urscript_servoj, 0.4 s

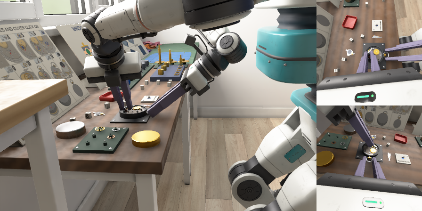R joints 91 -14 -122 106 -139 94 -44, 433 61 19, 79 -5 -62, -7 -100 0, 24. L joints 79 38 -90 86 -72 58 -46, 512 61 37, 0 -56 -83, -100 -6 5, 10. Torso joints 229. Base. Camera 337 804 272, 11 -95 -31, -99 -9 -6
servoj([1.5882, -0.2388, -2.1346, 1.8494, -2.4200, 1.6429, -0.7664]) # right
rq_move(207) # right
servoj([1.3768, 0.6606, -1.5749, 1.5014, -1.2630, 1.0189, -0.8012]) # left
rq_move(234) # left
set_torso([0.229])
set_base([0.000, 0.000, 0.0000])

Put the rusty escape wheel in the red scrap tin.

rq_move(228) # right
servoj([1.3755, 0.6588, -1.5740, 1.4968, -1.2627, 1.0196, -0.8037]) # left
rq_move(242) # left
set_base([0.000, 0.000, 0.0002])
